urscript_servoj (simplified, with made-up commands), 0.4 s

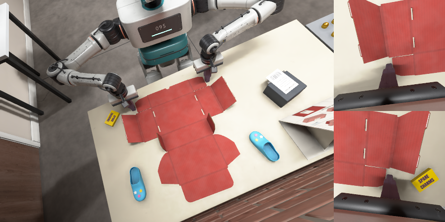R joints 91 64 -84 123 94 -96 57, 374 -265 832, 0 -1 -100, 5 -100 1, 0. L joints 108 45 -102 126 100 -83 82, 349 157 832, 0 0 -100, 6 -100 0, 0. Torso joints 232. Base. Camera 846 -60 1673, -42 -4 -91, 27 95 -17
right: servoj([1.5833, 1.1106, -1.4653, 2.1467, 1.6349, -1.6724, 0.9866])
right: rq_move(255)
left: servoj([1.8772, 0.7776, -1.7842, 2.1942, 1.7507, -1.4541, 1.4386])
left: rq_move(255)
set_torso([0.232])
set_base([0.000, 0.000, 0.0000])

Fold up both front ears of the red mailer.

right: servoj([1.6105, 1.0895, -1.4424, 2.1445, 1.6739, -1.6995, 1.0087])
left: servoj([1.8957, 0.7572, -1.7535, 2.1792, 1.7889, -1.4732, 1.4455])
